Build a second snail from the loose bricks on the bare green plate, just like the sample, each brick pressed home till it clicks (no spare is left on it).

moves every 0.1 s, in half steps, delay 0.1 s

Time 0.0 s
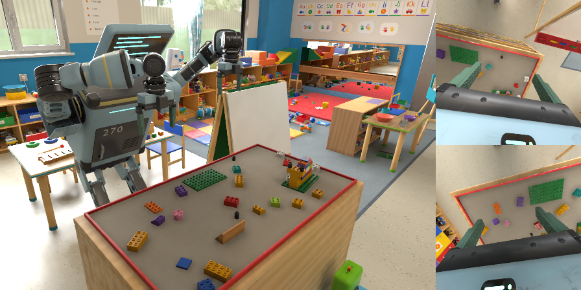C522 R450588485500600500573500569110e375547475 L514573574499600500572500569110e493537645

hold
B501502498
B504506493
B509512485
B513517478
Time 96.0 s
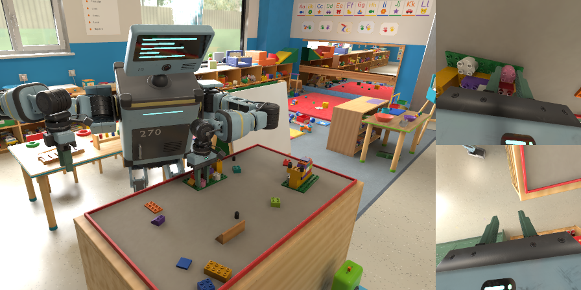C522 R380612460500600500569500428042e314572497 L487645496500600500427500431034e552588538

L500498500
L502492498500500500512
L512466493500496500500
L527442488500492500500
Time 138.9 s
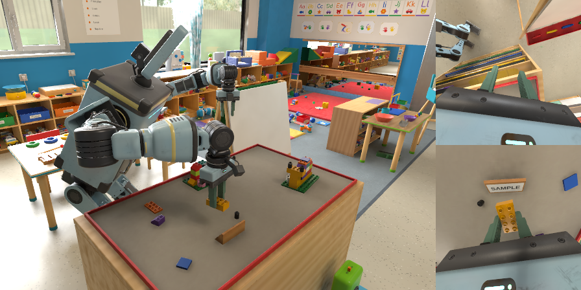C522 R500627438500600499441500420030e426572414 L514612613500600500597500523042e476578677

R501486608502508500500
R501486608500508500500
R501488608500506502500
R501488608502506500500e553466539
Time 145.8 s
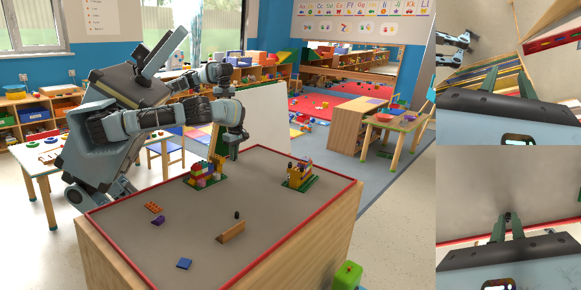C522 R521647556500600500427500431014e483572493 L510612634500600500597500523042e461581689

R486428461
R476432443
R474440430
R471450422
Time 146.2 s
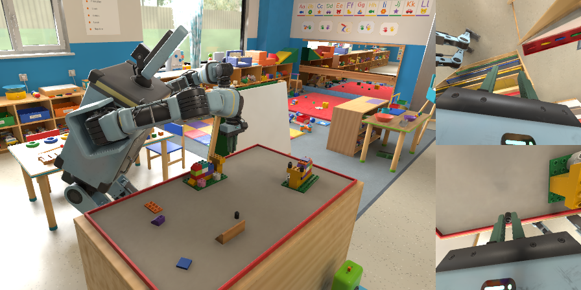C522 R517632547501600500427501431014e480564483 L510612634500600500597500523042e461581689

R469458416
R467464416
R469476420
R473486426e464484436
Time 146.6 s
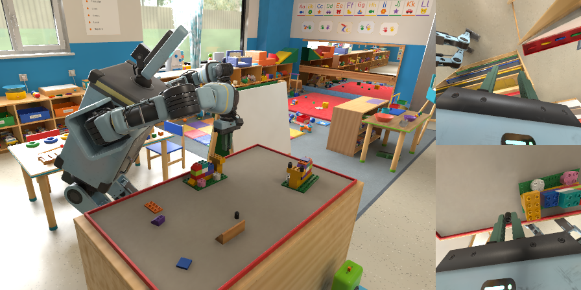C522 R511623529500600501427501431014e473557465 L510612634500600500597500523042e461581689

R481498445e473490456
R488506469e484500471
R495508486 L500502500
hold
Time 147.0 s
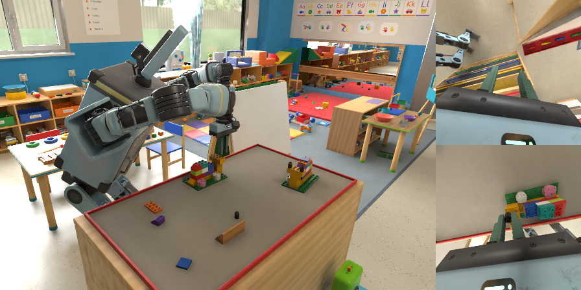C522 R507623519500600500427500431014e467555454 L510612634500600500597500523042e461581689

R500500500
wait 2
R500506500
R500512500
R500512500
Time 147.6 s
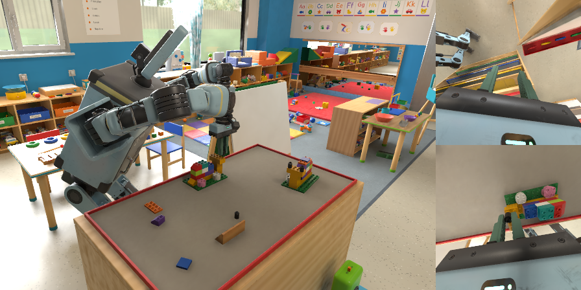C522 R507624519500600500427500431014e467556454 L510612633500600500597500523042e461581689

R500506502
R500506502
R500506500
R500508500
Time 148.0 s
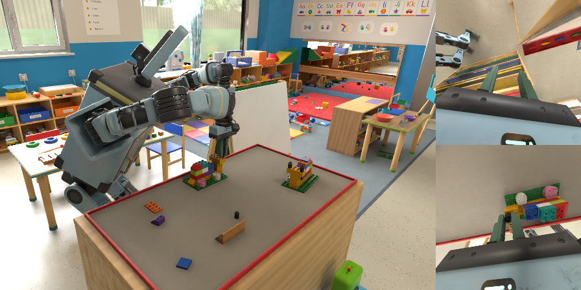C522 R507626519500600500427500431014e468557454 L510612633500600500597500523042e461581689

R500508500
hold
hold
hold
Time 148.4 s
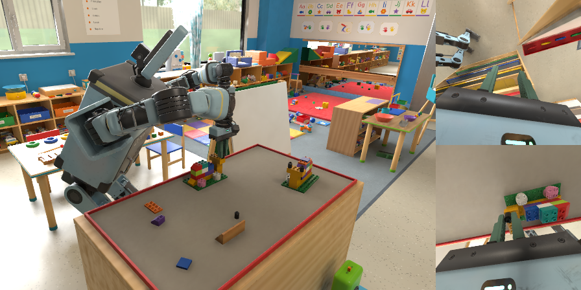C522 R507627519500600500427500432014e468557454 L510612633500600500597500523042e461581689

R500506500
hold
R500506500
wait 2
R500504500500500500512
R500496498500500498524
R501470490
R502448476500500500500
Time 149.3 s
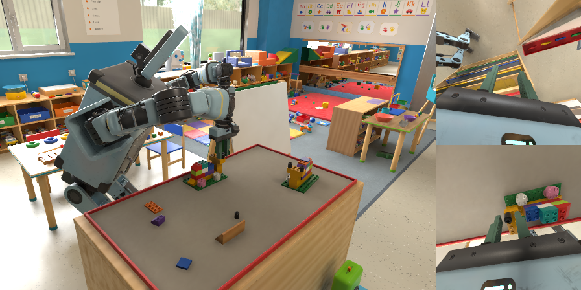C522 R507627519500600500427500432035e468557453 L510612633500600500597500523042e461581689

R508464443
R512492409
R515510395
R515514395e460518442
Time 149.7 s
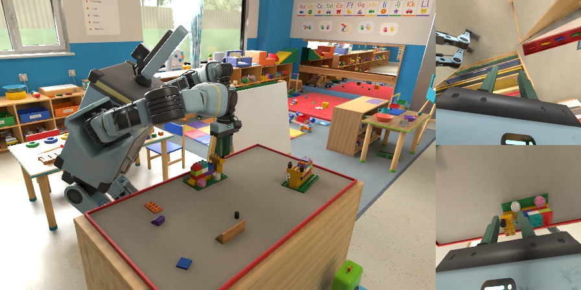C522 R508620507500600500427500432038e462556445 L510612634500600500597500523042e461581689

R516514397e459514448
R514514397
R514516397
R516520397
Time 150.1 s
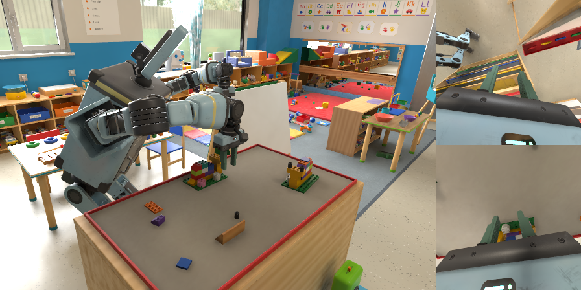C522 R512623484500600501427501432038e454561434 L510612634500600500597500523042e461581689

R514524399
R514528401
R514532405
R513538413e483520483
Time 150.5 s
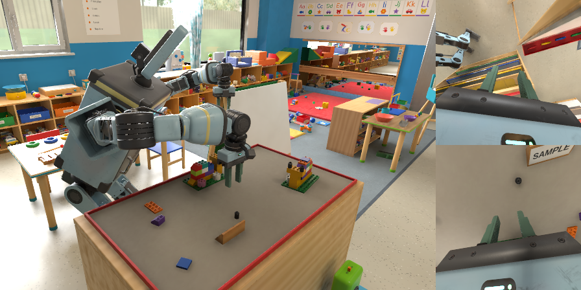C522 R515628462500600501427500431038e447567426 L510612633500600500597500523042e461581689

R508540437
R506536464498498500500
R503522484
hold
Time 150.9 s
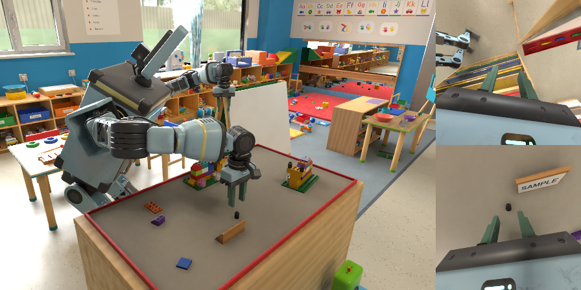C522 R517636448500600500428500431038e444571423 L510612633500600500597500523042e461581689

hold
hold
R500522502
R498544504
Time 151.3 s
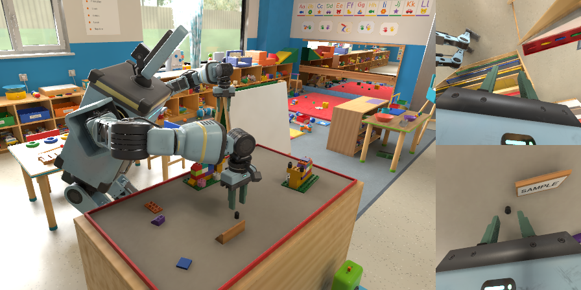C522 R517638447500600500428500431038e444571423 L510612633500600500597500523042e461581689

R498552504
R500542502
R500524500
hold
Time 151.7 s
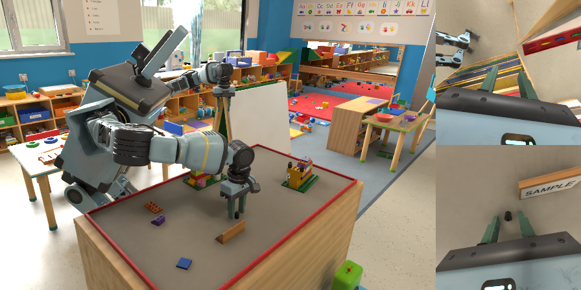C522 R516648448500600500428500431038e446575423 L510612633500600500597500523042e461581689

R500500500
R500500500502500500462
hold
hold
hold
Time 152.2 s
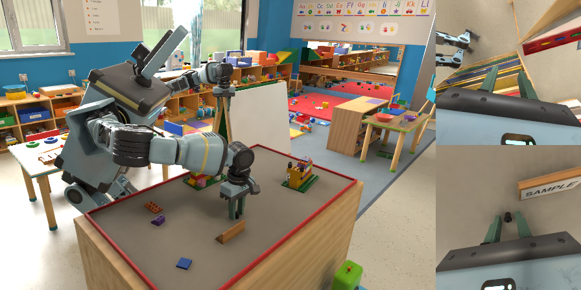C522 R516648448500600500428500431023e446576423 L510612633500600500597500523042e461581689

hold
hold
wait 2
R497468516
R492438535
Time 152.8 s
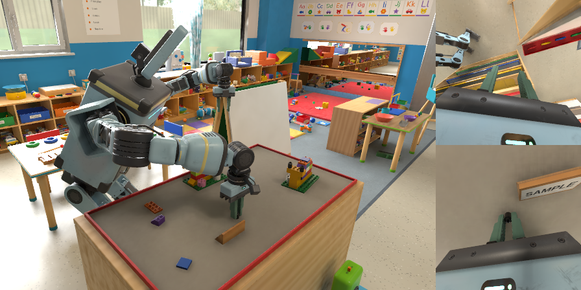C522 R516647448500600500428500431014e446576423 L510612633500600500597500523042e461581689

R486430561e505460512
R481440581
R480448591498500500500
R478456596
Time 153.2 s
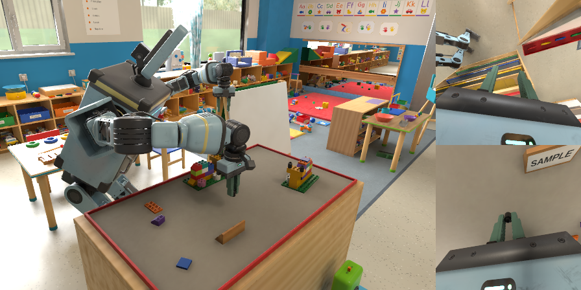C522 R513633462500600500428500431014e446569425 L510612634500600500597500523042e461581689

R478460600
R476464602e528468534
R476468602e531466540
R476472602e533468544
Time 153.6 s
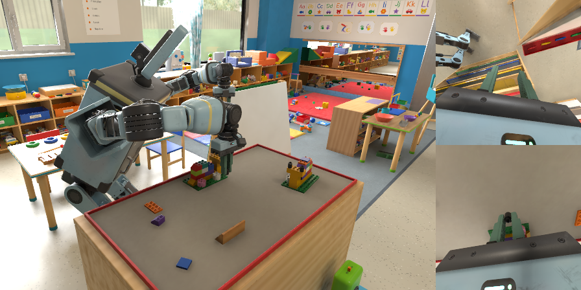C522 R508624484500600499428500431014e451562431 L510612633500600500597500523042e461581689

R476474604e535470550
R477476606e538472556
R477482606e538476560
R478486604502502500500e536476564
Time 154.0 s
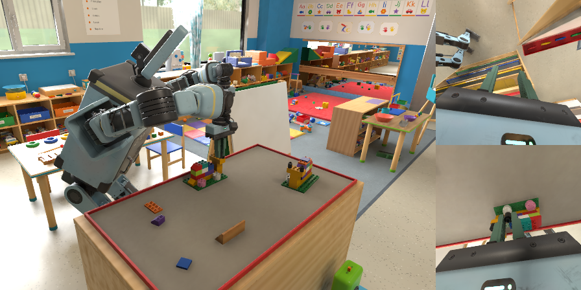C522 R503619507500600499428500431014e459555442 L510612633500600500597500523042e461581689

R478500598e536484566
R479512587e534492562
R487528555e525504541
R497532520
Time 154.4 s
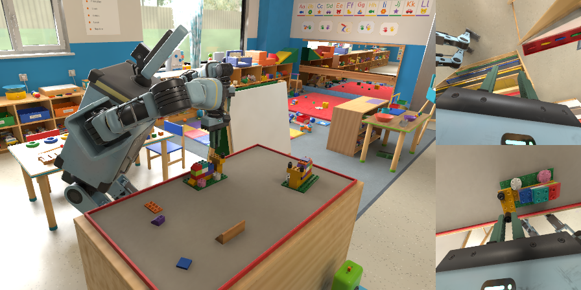C522 R498620527500600499427500432014e467552456 L510612634500600500597500523042e461581689

R500522502
hold
hold
hold
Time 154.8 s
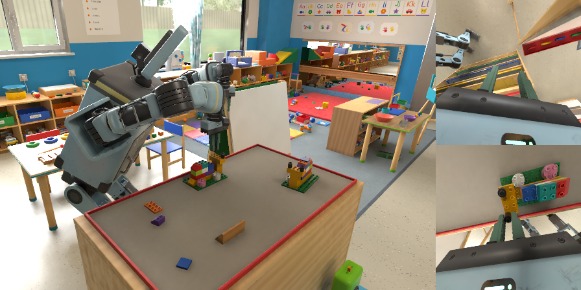C522 R498624528500600500427500432014e469553458 L510612633500600500597500523042e461581689

hold
R500506498
R500510498
R500510500
R500506500
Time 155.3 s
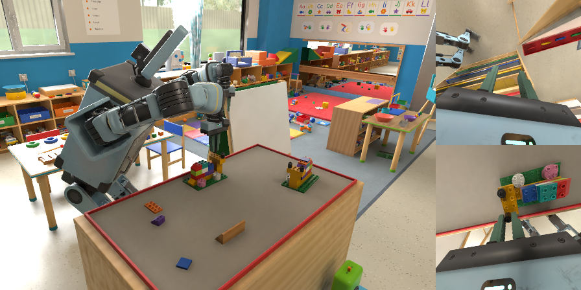C522 R498625527500600500427500432014e469554458 L510612633500600500597500523042e461581689

R500506500
R500508500
R500508500
R500506500
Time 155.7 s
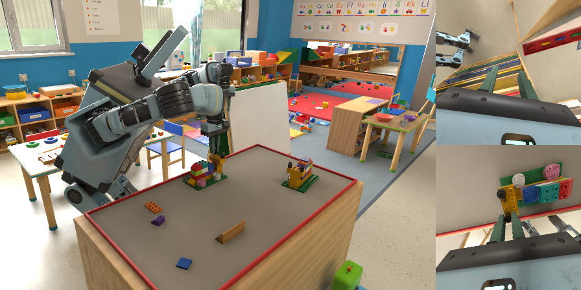C522 R498626527500600500427500432014e469554458 L510612633500600500597500523042e461581689

R500506500
hold
R500504500
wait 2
R500506500
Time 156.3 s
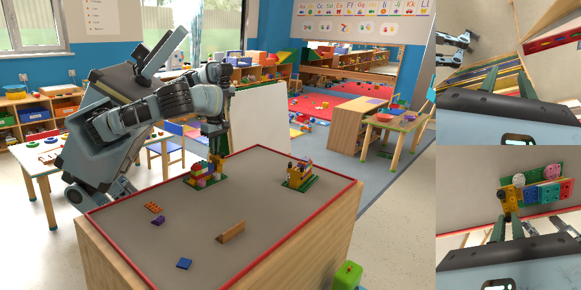C522 R498627527500600500427500432014e469555458 L510612633500600500597500523042e461581689

hold
hold
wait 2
R500502500500500500512
R500496500
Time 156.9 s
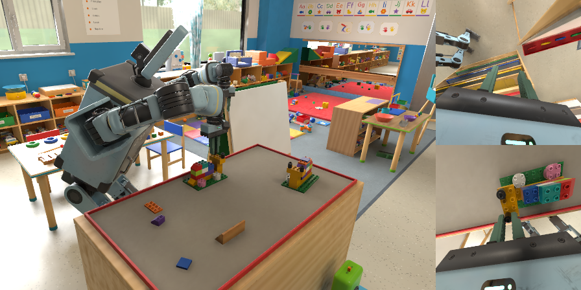C522 R498627528500600500427500432014e469555458 L510612633500600500597500523042e461581689

R500472500
R500446500
R500444500
R500458500
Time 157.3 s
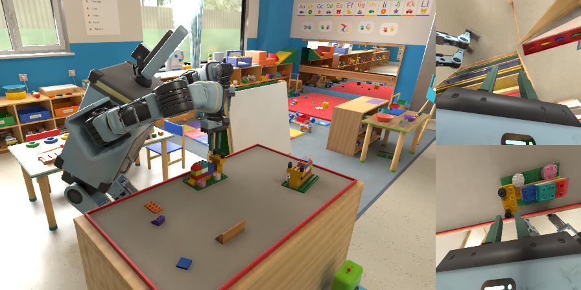C522 R498621528500600500427500432026e468552458 L510612633500600500597500523042e461581689

R500478500
hold
hold
R500500500 B500500499
B500500491
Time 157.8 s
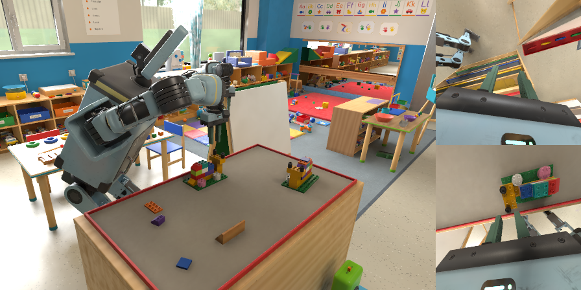C522 R498615528500600500427500432026e467550458 L510612633500600500597500523042e461581689

B500500477
B500500460
B500501446
B500501437
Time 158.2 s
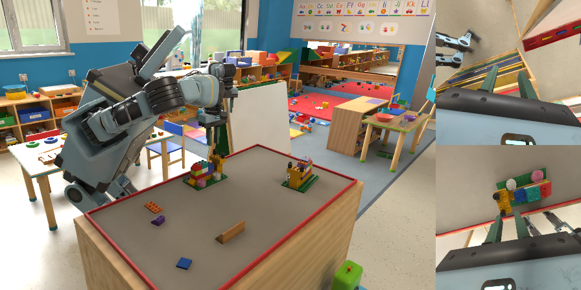C522 R496615521500600500423500437026e460550453 L514612626500600500599500517042e470581684

B500500433
B500500432
B500500436
B500500444
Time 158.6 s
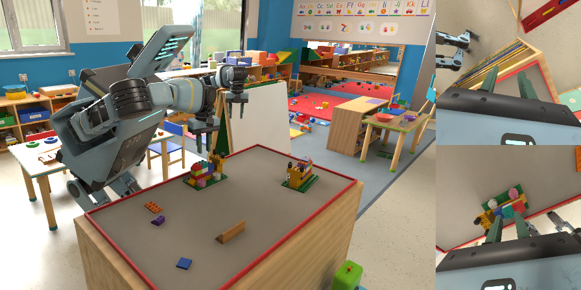C522 R487615501500600500412500453026e438550442 L526612600500600500600500497042e493581666

B500501457
B500501473
B500500489
hold
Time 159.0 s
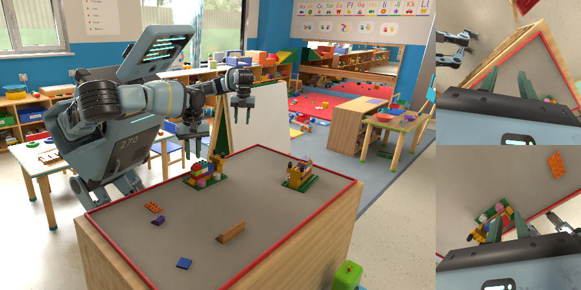C522 R479615489500600500406500466026e422550437 L530612582500600500599500484042e507581652

hold
hold
hold
R495500490500478500528
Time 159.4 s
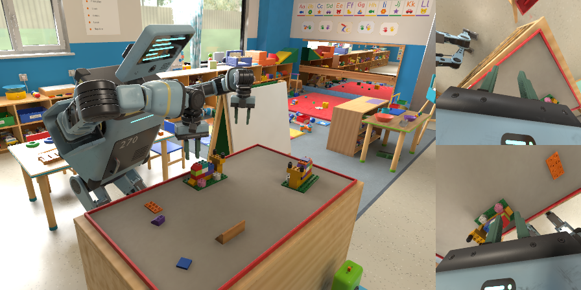C522 R478615489500600500406500466026e422550437 L530612582500600500599500483042e507581652

R491500481500456500500
R486504473500440500500
R484506469500432500500
R482508469500428500500
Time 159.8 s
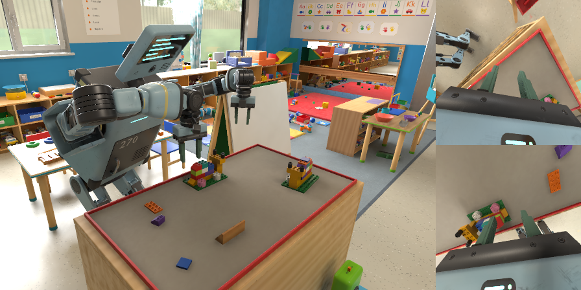C522 R477616485500600500419500441054e420553433 L530612582500600500599500483042e507581652

R484508469498428500500e476518475
R484508469498428500500e477516477
R484508469500428500500e477520477
R484510469500426500500
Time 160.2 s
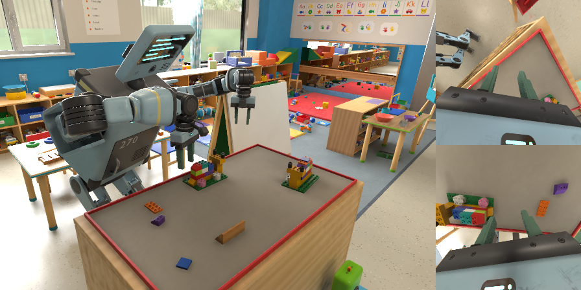C522 R473617478500600500461500408054e415558428 L530612582500600500599500483042e507581652

R484510469498426500500
R484508467498428500500
R484510469500428502500
R484512469500428500500e473518482
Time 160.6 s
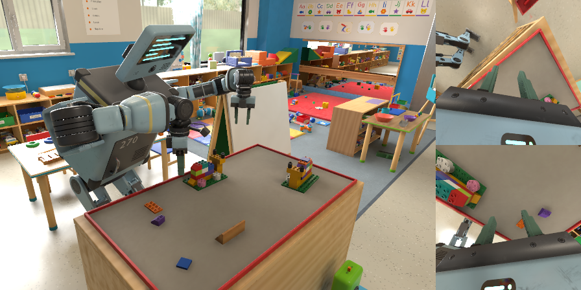C522 R470619472501600500515500401054e410563423 L530612582500600500599500483042e507581652

R484512469500428500500e473516484
R484512469500428500500e475518486
R484512469498426500500e475520486
R484512469498426500500e473518486
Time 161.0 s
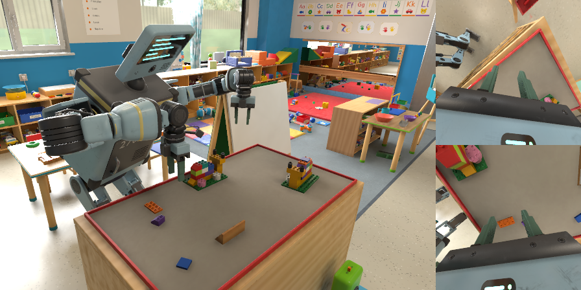C522 R466622465500600500564500423054e404568419 L530612582500600500599500483042e507581652

R484512469500428500500e473516488
R484514469500428502500
R484516469500428502500
R484516469500428500500
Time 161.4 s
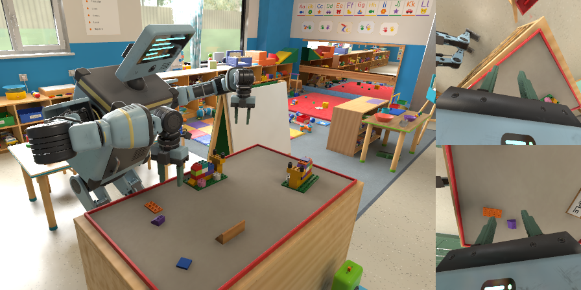C522 R463625458500600500595500468054e398571416 L530612582500600500599500483042e507581652

R484516469500426500500
R484516469498426500500
R484518467498428500500e469512492
R484520467500428500500e472512494
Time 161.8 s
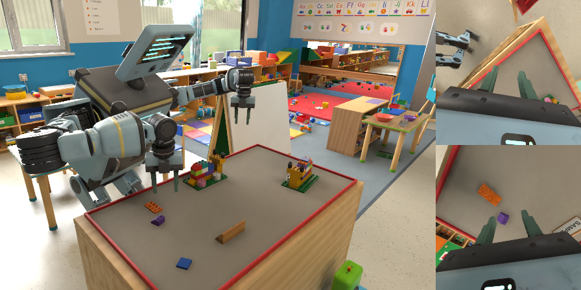C522 R459628451500600500598500522054e392576414 L530612582500600500599500483042e507581652

R484522469500428500500e472514494
R484524471500428500500e474514494
R484528471500432500500
R489532477500448500500
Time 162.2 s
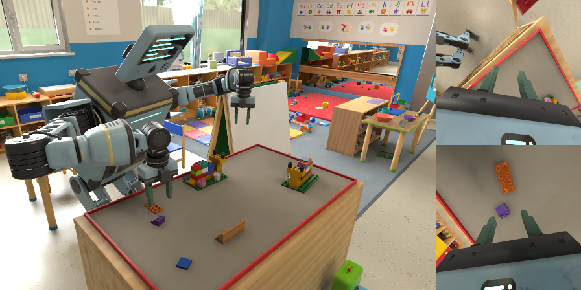C522 R456633444500600500572500569054e385579412 L530612582500600500599500483042e507581652

R493534484498464500500
R496520492498482500500
R498506498500494500500
hold
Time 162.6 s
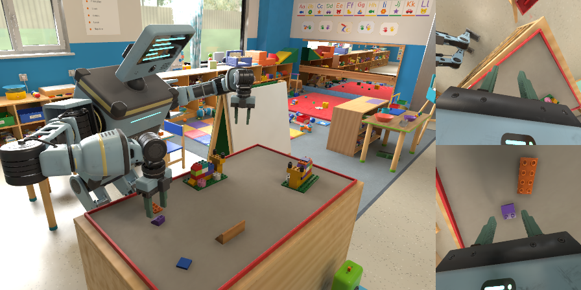C522 R454639441500600500549500587054e382583411 L530612582500600500599500483042e507581652

hold
R504518500
R506536498
R504542498
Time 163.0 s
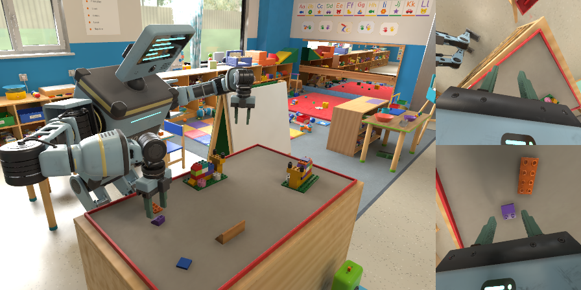C522 R454641441500600500549500587054e382583411 L530612582500600500599500483042e507581652

R502534500500502500500
R500520500
R500506500500500500500
hold
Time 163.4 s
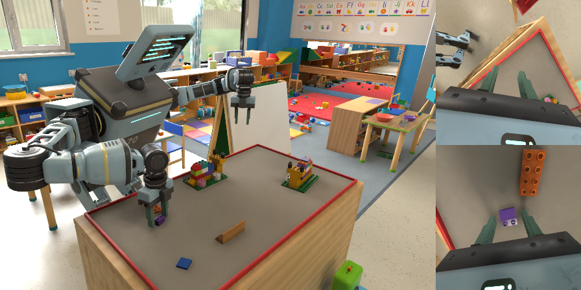C522 R454648440500600500550500587054e383586411 L530612582500600500599500483042e507581652

R500498502500500500460
R500500502500500500460
R500500500500500500460
R500500500500500500462
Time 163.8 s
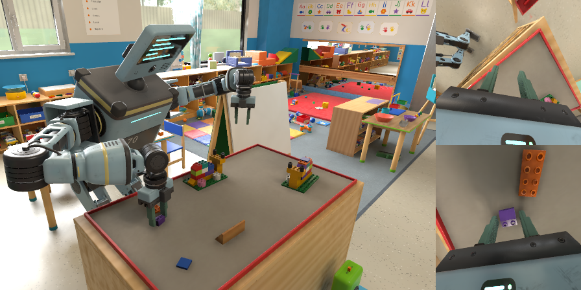C522 R454648441500600500550500587037e383586411 L530612582500600500599500483042e507581652

hold
hold
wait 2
R507470512500510500500
R516442529500522500500e526472504
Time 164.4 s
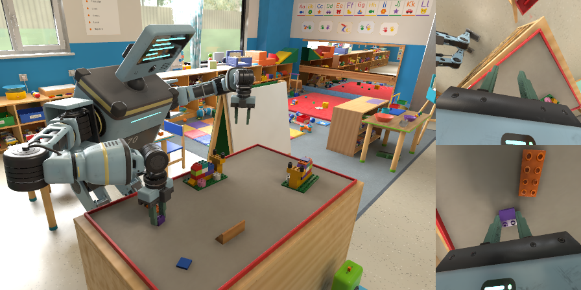C522 R454647441500600500550500586030e383586411 L530612582500600500599500483042e507581652

R527434552500538500500e551462511
R537444572500552500500e569462516
R543452581500560500500
R545462585502564500500
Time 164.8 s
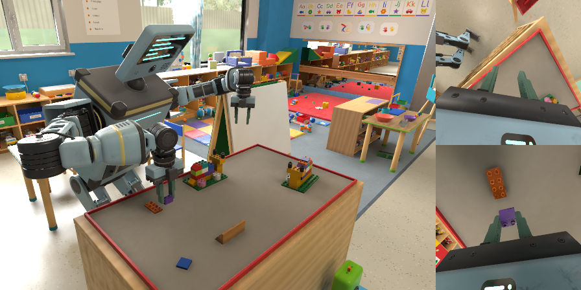C522 R461634453500600499575500566030e393579413 L530612582500600500599500483042e507581652

R548466589502566500500
R548468591500566500500
R548472591500566500500e581466547
R548476591502568498500e577468553
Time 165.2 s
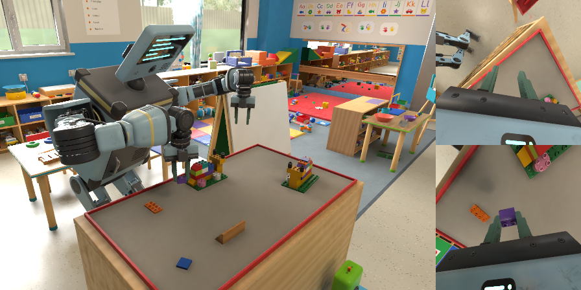C522 R471626473499600499597501523030e411573421 L530612582500600500599500483042e508581652

R548480589502568498500e574472557
R548482591500568500500e574474565
R550486593500570500500e571474572
R550492591500570498500
